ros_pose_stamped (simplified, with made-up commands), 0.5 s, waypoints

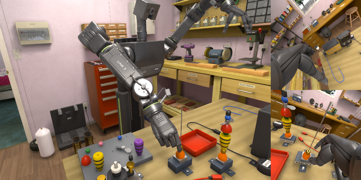R 595 -391 88, 16 31 -94, 89 -46 0, 21, tips 13 16 105, 13 62 105, 6 37 55, -9 35 48, -19 35 45. L 553 133 425, 0 0 -100, -100 0 0, 81, tips 13 10 103, 18 -89 104, 3 -90 105, -11 -90 102, -24 -88 86. Base. Camera 852 -763 419, -72 62 -31, 66 75 -5
right_pose: {position: {x: 0.5953, y: -0.3912, z: 0.0880}, orientation: {x: -0.842, y: -0.511, z: -0.150, w: 0.090}}
right_gripper: {position: 0.0209}
right_thumb: {thumb_x: 0.0135, thumb_y: 0.0163, thumb_z: 0.1045}
right_index: {index_x: 0.0129, index_y: 0.0622, index_z: 0.1054}
right_middle: {middle_x: 0.0057, middle_y: 0.0375, middle_z: 0.0546}
right_ring: {ring_x: -0.0087, ring_y: 0.0351, ring_z: 0.0483}
right_little: {little_x: -0.0187, little_y: 0.0347, little_z: 0.0450}
left_pose: {position: {x: 0.5534, y: 0.1332, z: 0.4253}, orientation: {x: 0.707, y: -0.707, z: -0.001, w: 0.001}}
left_gripper: {position: 0.0806}
left_thumb: {thumb_x: 0.0127, thumb_y: 0.0104, thumb_z: 0.1033}
left_index: {index_x: 0.0177, index_y: -0.0890, index_z: 0.1043}
left_middle: {middle_x: 0.0033, middle_y: -0.0895, middle_z: 0.1052}
left_ring: {ring_x: -0.0105, ring_y: -0.0901, ring_z: 0.1021}
left_little: {little_x: -0.0236, little_y: -0.0879, little_z: 0.0857}
base: {forward: 0.0000, left: 0.0000, turn_left: 0.000}

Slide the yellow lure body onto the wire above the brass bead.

right_pose: {position: {x: 0.4725, y: -0.5441, z: 0.1166}, orientation: {x: -0.905, y: -0.388, z: -0.161, w: 0.065}}
right_gripper: {position: 0.0283}
right_thumb: {thumb_x: 0.0127, thumb_y: 0.0109, thumb_z: 0.1044}
right_index: {index_x: 0.0121, index_y: 0.0671, index_z: 0.1053}
right_middle: {middle_x: 0.0047, middle_y: 0.0364, middle_z: 0.0625}
right_ring: {ring_x: -0.0087, ring_y: 0.0341, ring_z: 0.0543}
right_little: {little_x: -0.0176, little_y: 0.0329, little_z: 0.0488}
left_pose: {position: {x: 0.5527, y: 0.1325, z: 0.4256}, orientation: {x: 0.707, y: -0.707, z: -0.001, w: 0.000}}
base: {forward: -0.0001, left: -0.0001, turn_left: 0.000}
